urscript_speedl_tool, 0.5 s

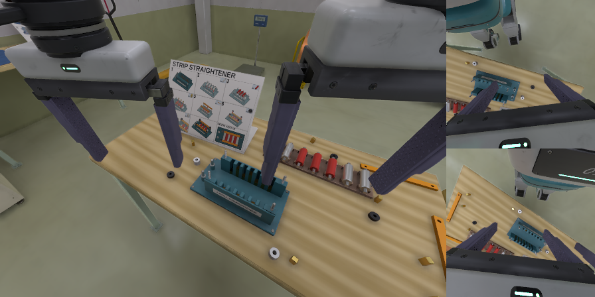R 126 178 124, 0 100 0, -100 0 10, 128. L -146 216 195, 0 100 0, -100 0 10, 128. Base. Camera 518, 0 72 70, 100 0 0

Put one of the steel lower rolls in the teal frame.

speedl(in_tool([0.000, 0.000, 0.000, 0.00, 0.00, 0.00]), a=5) # right
rq_move(0) # right
speedl(in_tool([0.000, 0.000, 0.000, 0.00, 0.00, 0.00]), a=5) # left
rq_move(0) # left
set_base([0.073, -0.004, -0.233])
